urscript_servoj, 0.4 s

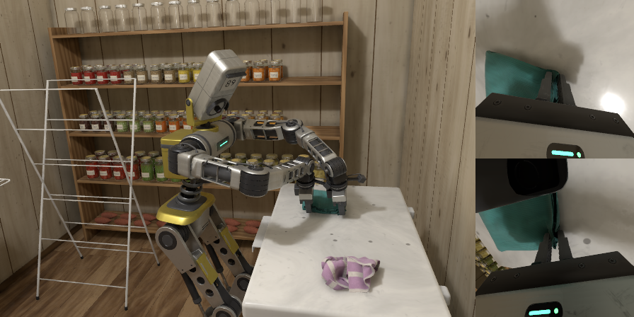R joints 85 18 -95 92 -90 64 -114, 436 47 868, 2 35 -94, 14 -93 -34, 14. L joints 94 -4 -116 49 -86 86 59, 561 59 868, 9 35 -93, 13 -93 -34, 14. Torso joints 368. Base. Camera 724 -1401 1535, -35 89 -30, 93 36 -4
servoj([1.4837, 0.3181, -1.6514, 1.6138, -1.5769, 1.1185, -1.9940]) # right
rq_move(223) # right
servoj([1.6487, -0.0676, -2.0187, 0.8571, -1.5065, 1.5095, 1.0229]) # left
rq_move(224) # left
set_torso([0.368])
set_base([0.000, 0.000, 0.0000])

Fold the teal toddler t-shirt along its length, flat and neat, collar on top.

servoj([1.4861, 0.3034, -1.6519, 1.6032, -1.5760, 1.1243, -1.9860]) # right
rq_move(242) # right
servoj([1.6523, -0.0540, -2.0200, 0.8725, -1.5077, 1.5075, 1.0248]) # left
rq_move(240) # left
set_base([0.000, 0.000, -0.0003])
